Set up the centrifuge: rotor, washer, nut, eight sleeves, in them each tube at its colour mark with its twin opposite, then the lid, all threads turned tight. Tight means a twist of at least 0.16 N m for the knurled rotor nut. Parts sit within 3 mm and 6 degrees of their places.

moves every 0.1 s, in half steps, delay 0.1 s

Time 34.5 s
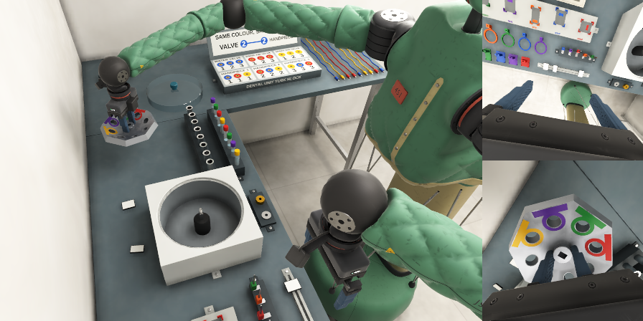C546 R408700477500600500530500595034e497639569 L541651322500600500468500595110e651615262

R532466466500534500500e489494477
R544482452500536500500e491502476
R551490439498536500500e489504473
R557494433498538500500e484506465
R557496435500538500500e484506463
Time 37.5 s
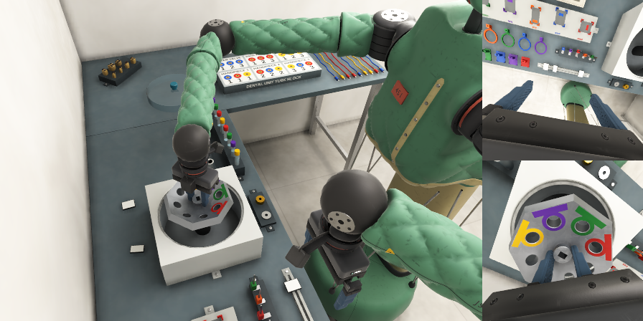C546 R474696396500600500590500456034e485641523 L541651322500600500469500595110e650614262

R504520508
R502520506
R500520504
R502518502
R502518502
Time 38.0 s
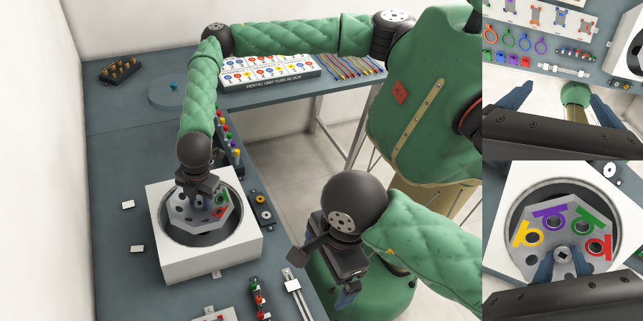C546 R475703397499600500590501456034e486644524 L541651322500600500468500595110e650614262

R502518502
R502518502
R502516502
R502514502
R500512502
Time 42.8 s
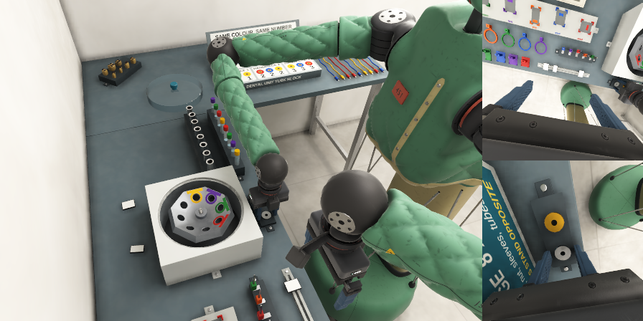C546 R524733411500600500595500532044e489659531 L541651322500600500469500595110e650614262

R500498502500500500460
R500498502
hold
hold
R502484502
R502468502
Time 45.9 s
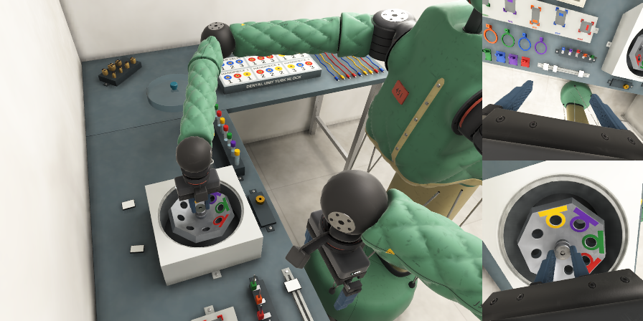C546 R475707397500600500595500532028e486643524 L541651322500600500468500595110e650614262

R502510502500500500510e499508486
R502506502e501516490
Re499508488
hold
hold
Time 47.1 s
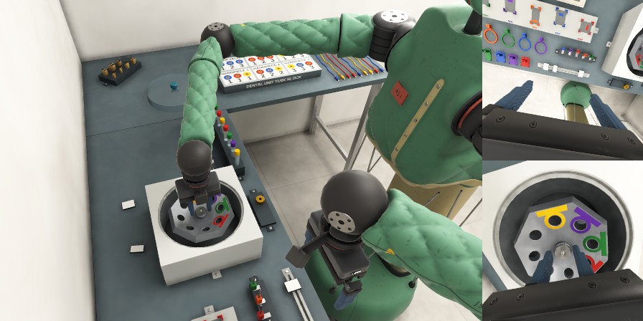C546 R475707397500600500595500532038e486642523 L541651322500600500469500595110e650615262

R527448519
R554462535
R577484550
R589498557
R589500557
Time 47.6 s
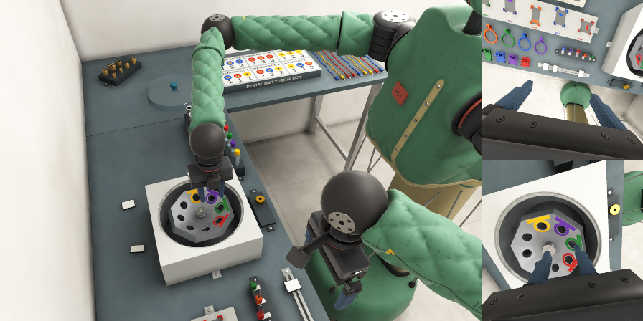C546 R485699404500600500595500532043e486639530 L541651322500600500469500595110e650615262

R591502557
R593502557
R591504555e508506536
R587510554
R572536546
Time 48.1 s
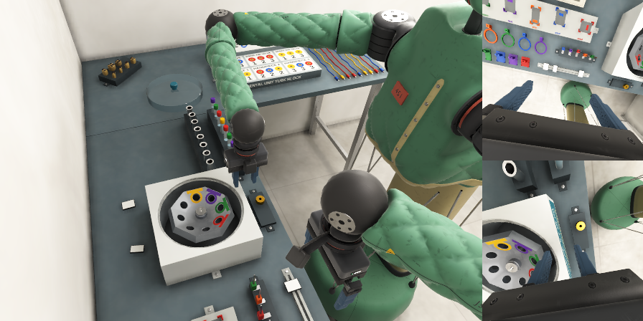C546 R509700418500600500595500532043e488640542 L541651322500600500468500595110e650615262

R548564532
R523584517
R508584506
R502570502
R502544502
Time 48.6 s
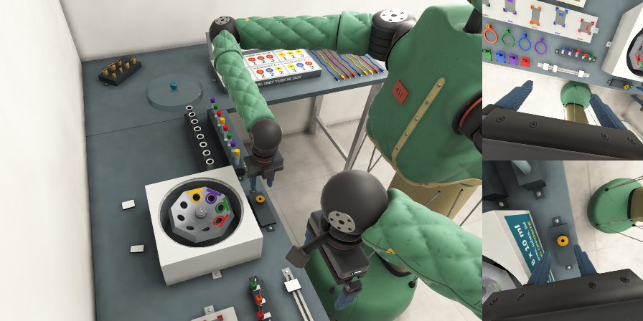C546 R520717425500600500595500532043e491650547 L541651322500600500469500595110e650615262

R502518502
hold
hold
hold
hold
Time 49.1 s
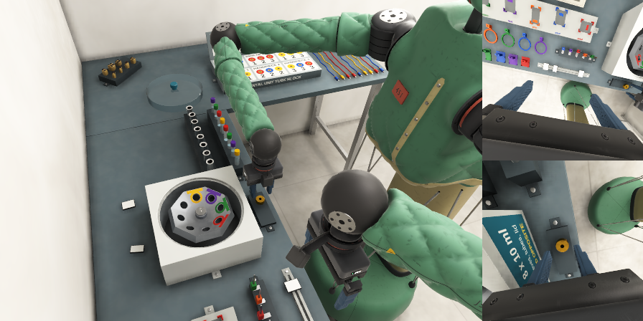C546 R520723425500600500595500532043e491654546 L541651322500600500469500595110e650615262

R500498502
hold
R500498504
Re498494498
R500498502
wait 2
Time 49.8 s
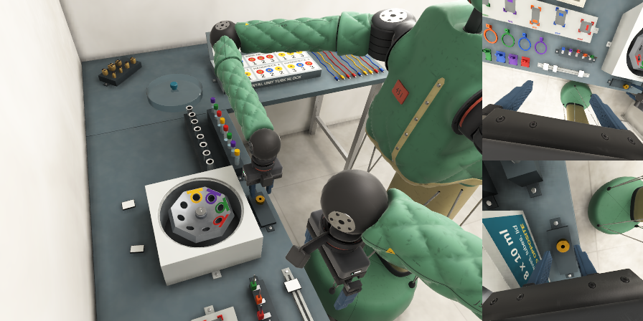C546 R519723425500600500595500532043e491653546 L541651322500600500469500595110e650614262

R502508502
R502520504
R502528504
R500530502
R502530502
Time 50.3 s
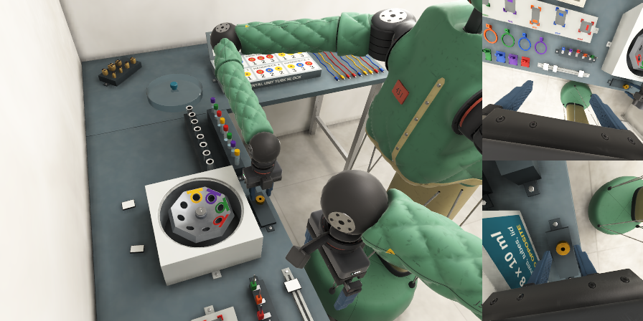C546 R519727425500600500595500532043e491655546 L541651322500600500468500595110e650614262

R502524502
R502514502
hold
hold
R502496502498500500460
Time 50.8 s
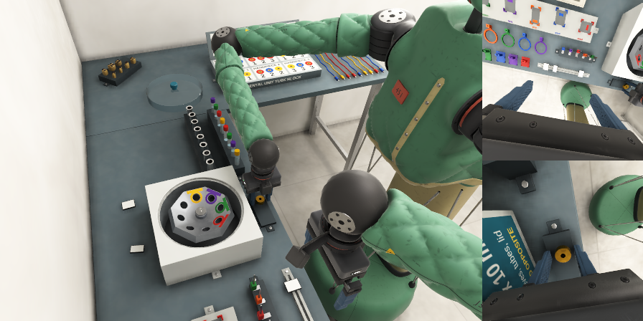C546 R519733425500600500595500532043e492658546 L541651322500600500469500595110e650614262

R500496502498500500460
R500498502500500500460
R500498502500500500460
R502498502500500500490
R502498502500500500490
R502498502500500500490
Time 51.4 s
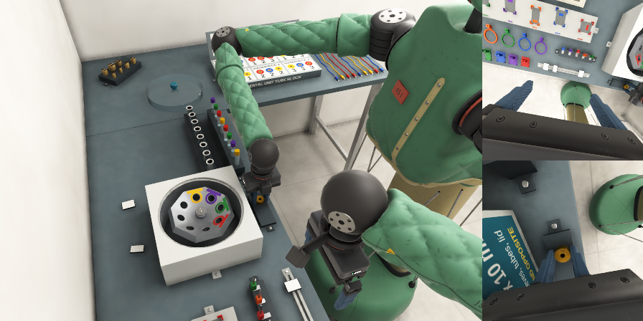C546 R519732425500600500595500532029e492658546 L541651322500600500469500595110e650614262

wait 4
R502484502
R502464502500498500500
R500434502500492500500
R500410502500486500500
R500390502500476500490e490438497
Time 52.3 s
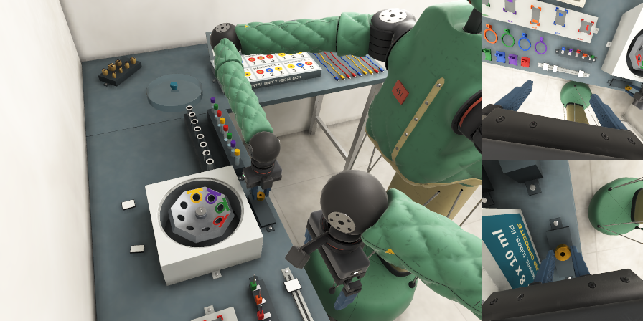C546 R519723425500600500593500536030e491655547 L541651322500600500468500595110e650614262

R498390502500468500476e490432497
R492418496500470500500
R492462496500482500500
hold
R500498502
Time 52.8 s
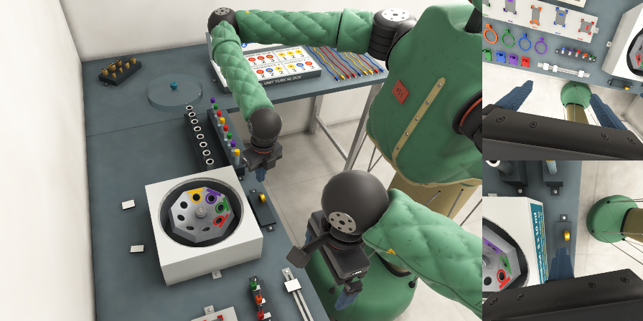C546 R518704424500600500584500554000e490641546 L541651322500600500468500595110e650614262

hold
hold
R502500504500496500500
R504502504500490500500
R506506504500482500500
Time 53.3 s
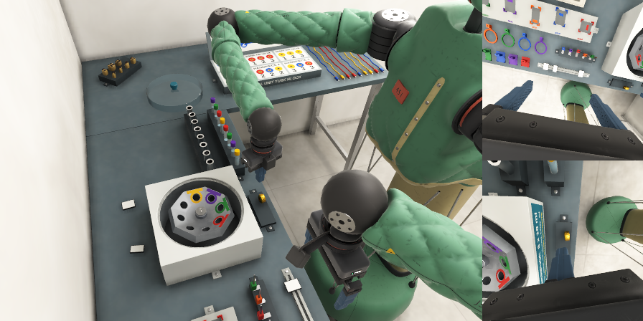C546 R518705424500600500583500556000e490641546 L541651322500600500469500595110e650614262

R506510504500472500500
R508514506500464500500
R508514506500462500500
R510514507500460500500
R510514505498460500500
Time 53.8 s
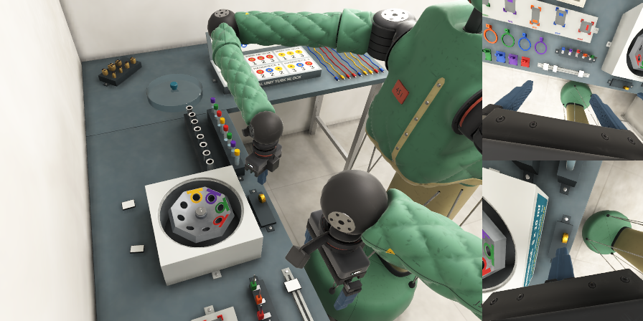C546 R520708424500600500564500577000e490643546 L541651322500600500469500595110e650614262

R510514505498460500500
R508514506500460500500e498500496
R508516508500460502500
R508516506500462502500
R510514505500462500500
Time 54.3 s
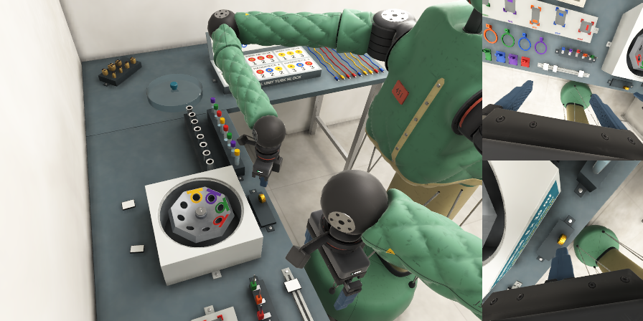C546 R522713426500600500533500595000e490643547 L541651322500600500469500595110e650615262

R510514505500460500500
R510514507500460500500
R510514505500462500500
R508514506500460500500
R508514506500460500500
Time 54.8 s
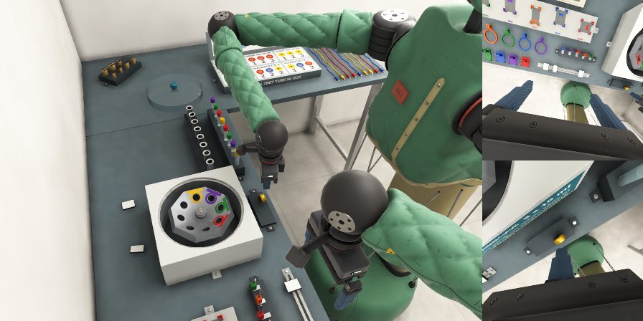C546 R524717426500600500497500600000e490644546 L541651322500600500469500595110e650615262

R510516505500462500500e498498494
R510518505500462500500
R508520506500466500500
R506526506500474500500
R504528504498484500500
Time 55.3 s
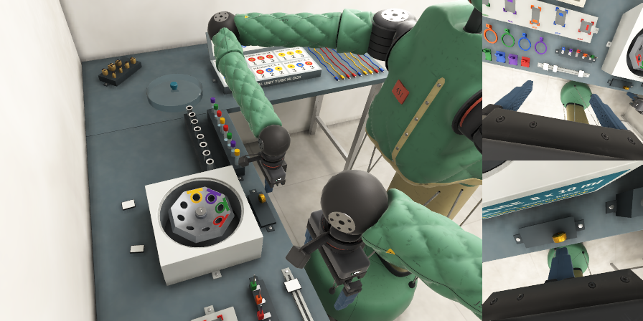C546 R526723427500600500464500593000e490644546 L541651322500600500469500595110e650614262

R502528502
R502520502
R502508502
hold
hold
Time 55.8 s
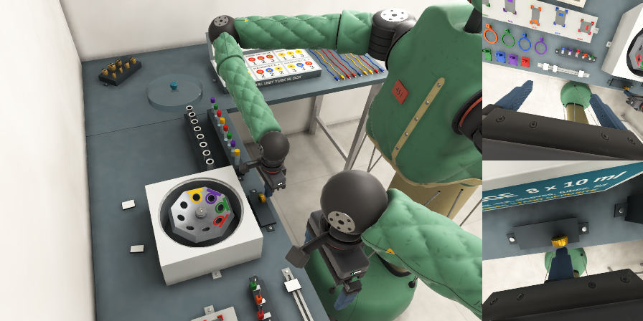C546 R526728427500600500460500592000e490648546 L541651322500600500469500595110e650614262

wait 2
R496498500
R490496499502500500500
R490496499
R490494497
R490494497
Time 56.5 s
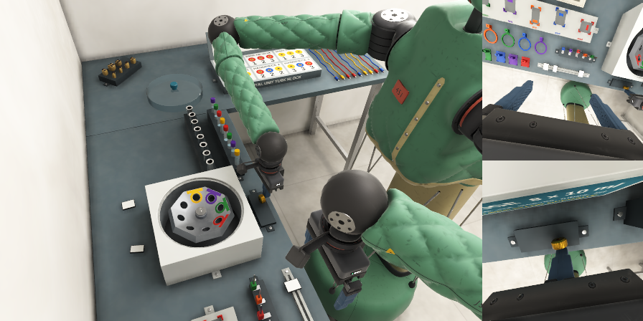C546 R524728427500600501460499592000e490647545 L541651322500600500469500595110e650614262

R490494497
R492496498
R492494498
R490490499
R490486497500502500540
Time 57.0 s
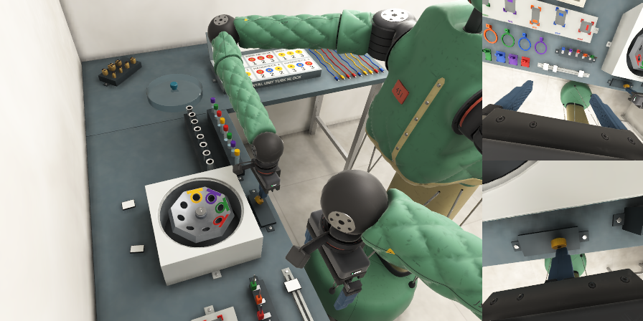C546 R521727425500600501460499592000e490646545 L541651322500600500469500595110e650614262

R486484495500504500540
R484484493500508500540
R482486495500510500523
R484488495498510502500
R490492499
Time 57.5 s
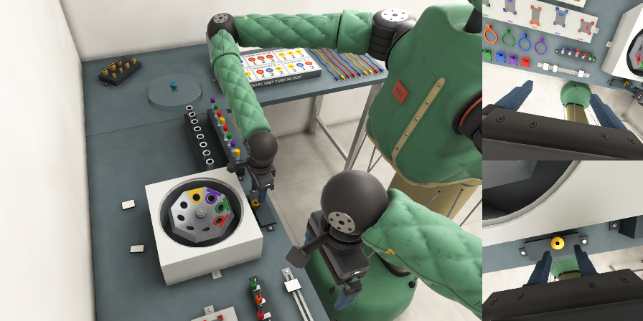C546 R517723423500600500466500594044e489645544 L541651322500600500468500595110e650614262

R498496500500504500500
hold
R502498502500500500500
R500500502
R500508498
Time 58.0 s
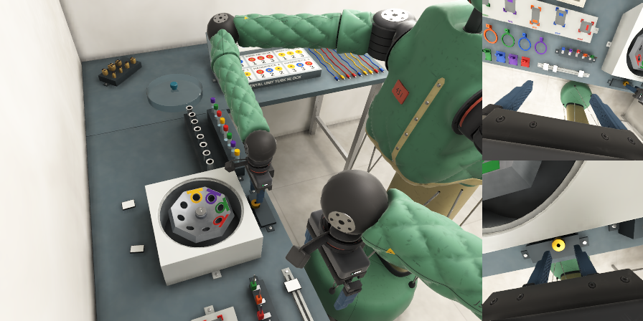C546 R516723423500600500468500595044e489645544 L541651322500600500469500595110e650614262

R500518492
R499528490
R502532494
R502530498
R502524500
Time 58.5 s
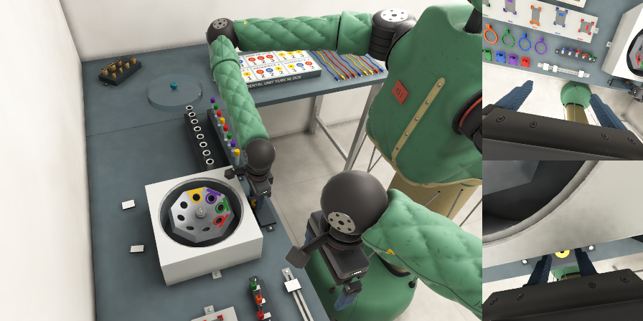C546 R516730421500600501468499595044e489649541 L541651322500600500468500595110e650614262

R500512502
hold
R502498502
R502498502500500500460
R502498502500500500460
R502498502500500500460
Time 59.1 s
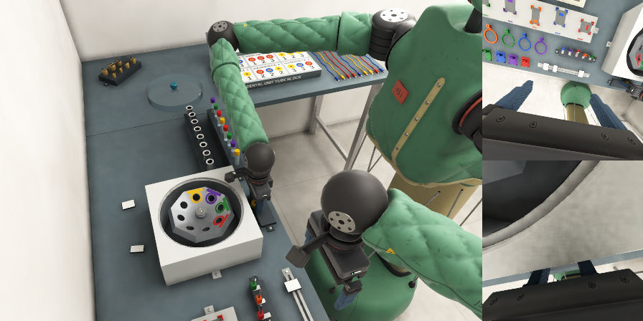C546 R516732421500600500468500595044e489650541 L541651322500600500469500595110e650614262

R502498502498500500472
Re498494496
R500498504500500500500
hold
hold
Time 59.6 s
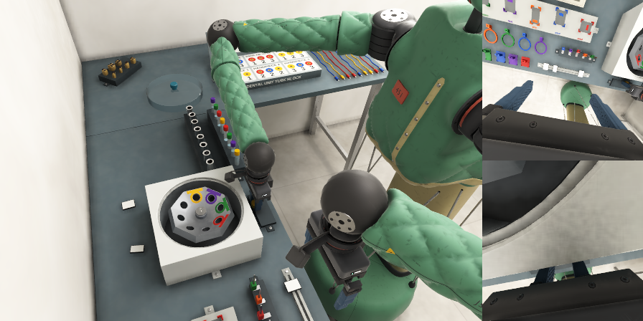C546 R516732421500600500468500595028e489649541 L541651322500600500468500595110e650614262

hold
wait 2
R502484502
R502468502
R502444502
R502422502
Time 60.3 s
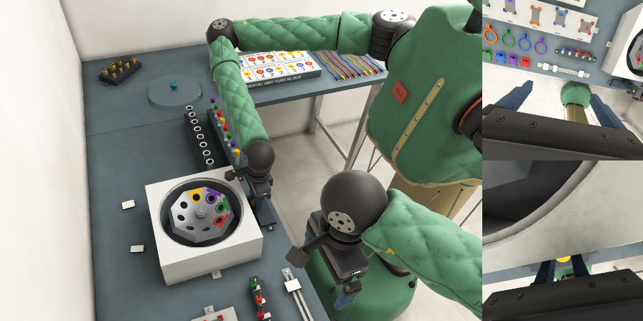C546 R516730421500600500468500595028e489647541 L541651322500600500469500595110e650614262

R502402500
R498398500
R488402495
R473420487
R451452473
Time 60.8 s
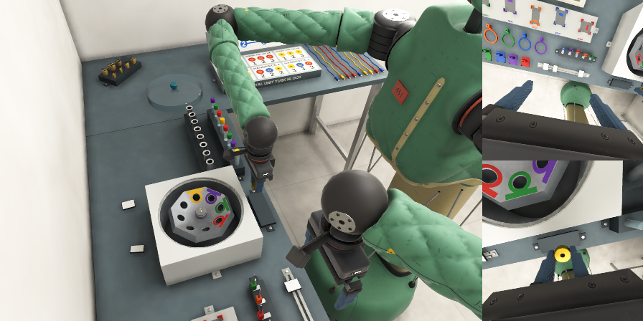C546 R515707420500600500468500595028e488636542 L541651322500600500468500595110e650614262

R430480462e492488466
R418498454
R418502454
R420506454
R422504456
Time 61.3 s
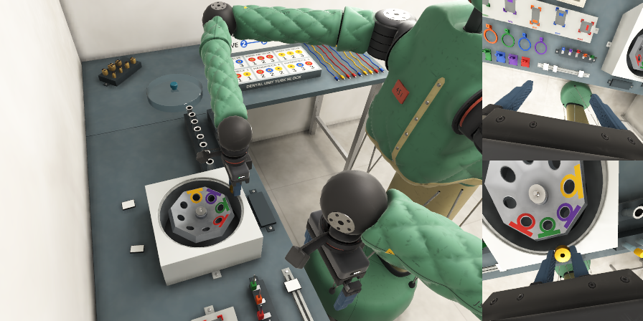C546 R497701410501600501468500595028e487632535 L541651322500600500469500595110e650614262

R420504456
R424504460
R442504469
R463502480
R484498493
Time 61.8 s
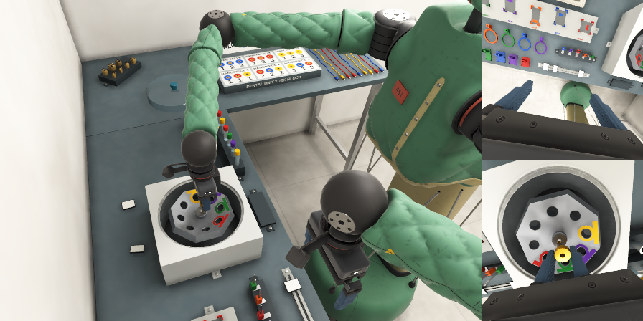C546 R477703399501600501468500595028e485634524 L541651322500600500469500595110e650614262

hold
hold
hold
hold
hold
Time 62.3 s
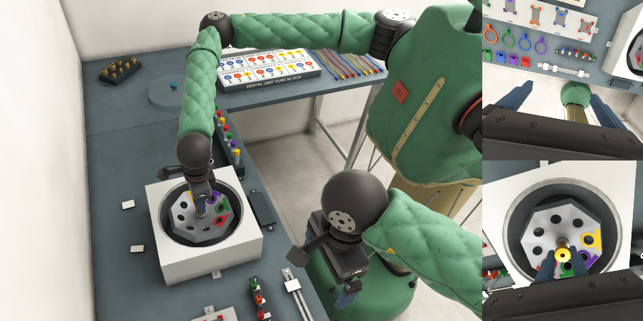C546 R475703397500600500468500595028e485634523 L541651322500600500468500595110e650614262

R502502502
R502506502
R502510502
R502510502e499508488
R502508504e499508488
R502506502e499506488
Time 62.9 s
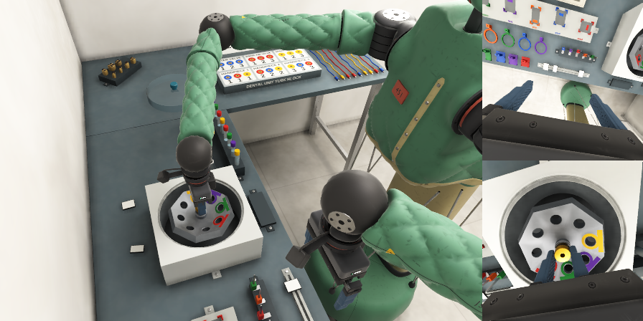C546 R475706397500600500468500595028e485635523 L541651322500600500468500595110e650614262

hold
R502502502
hold
hold
R502502502500528500500
R502502502500558500500
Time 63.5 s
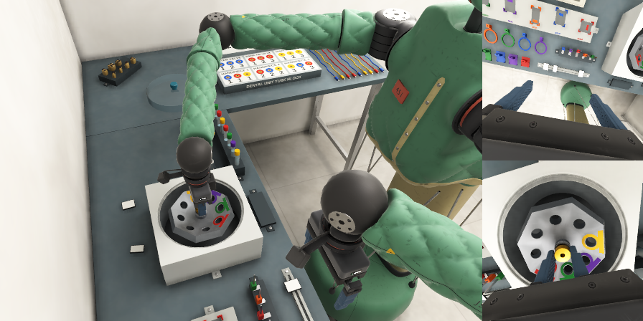C546 R475706397500600500468500595028e485635523 L541651322500600500469500595110e650614262

R502502502498584500500
R502502502500596500500
R502502502500604500500
R502502502500608500500
R502502502500610500500e499508490
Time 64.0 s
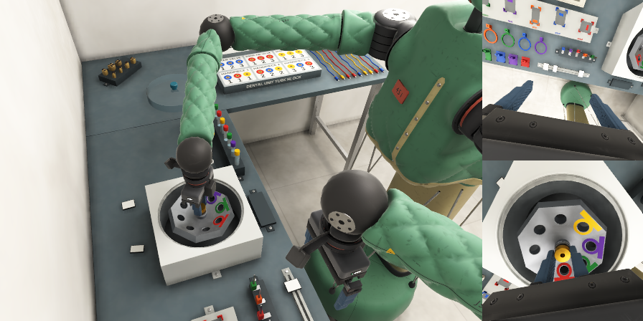C546 R475706397500600500538500592028e485637523 L541651322500600500468500595110e650614262

R502502502500608500500
R502502502500608500500
R502502502500610500500
R502502502500608500500
R502500502500608500500
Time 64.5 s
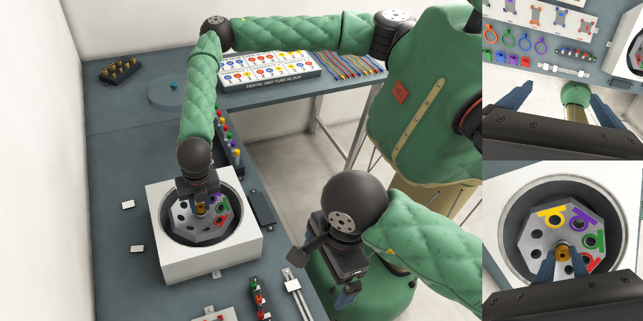C546 R475706397500600500598500521028e485638523 L541651322500600500469500595110e650614262

R502500502500606500500
R502500502500608500500
R502500502500608500500e499508488
R502500502500606500500
R502500502500606500500
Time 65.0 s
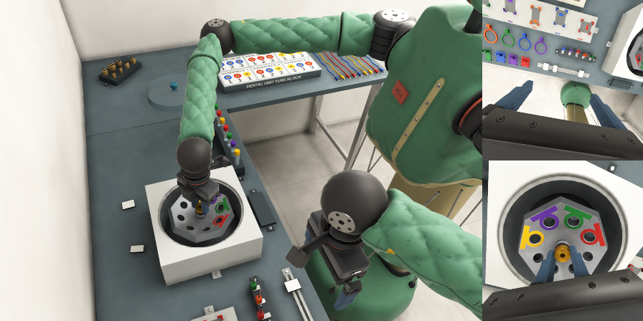C546 R475706397500600500566500425028e485640523 L541651322500600500468500595110e650615262

R502500502500608500500
R502500502500608500500
R502500502500610500500
R502500502500610500500
R502500502500610500500
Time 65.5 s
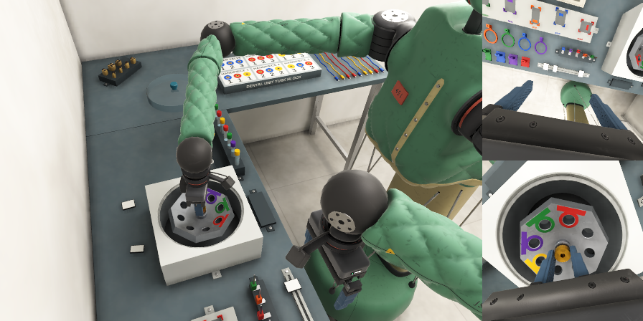C546 R475707397500600500486500401028e486642523 L541651322500600500469500595110e650615262

R502500502500608500500e501516490
R502500502500604500500
R502500502500594500500
R502500502500574500500
R502500502500542500500
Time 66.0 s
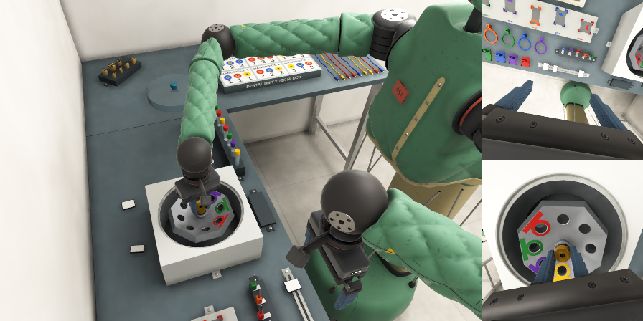C546 R475707397500600500412500452028e486645524 L541651322500600500469500595110e650614262

R502500502500518500500
hold
hold
R502500502500498500510
R502500502500498500509
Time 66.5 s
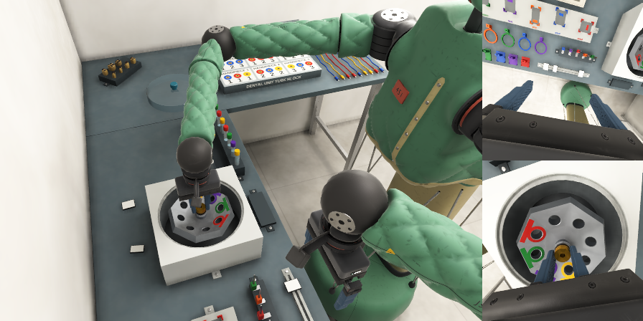C546 R475707397500600500405500470028e486646524 L541651322500600500469500595110e650614262

hold
R502500502500500500500
hold
hold
hold
hold
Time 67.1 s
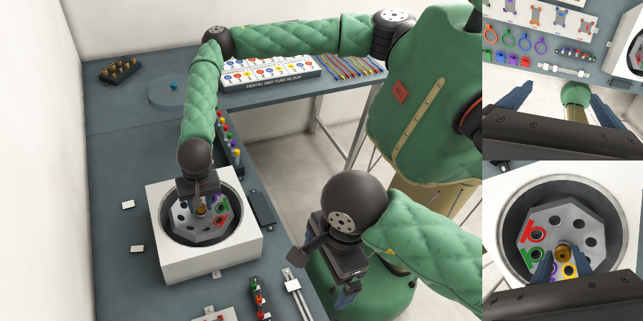C546 R475707397500600500405500470037e486646523 L541651322500600500468500595110e650614262

R502496504500496500500
R502496504500472500500e499498490
R502496502500442500500
R502496502500416500500
R502498502500398500500
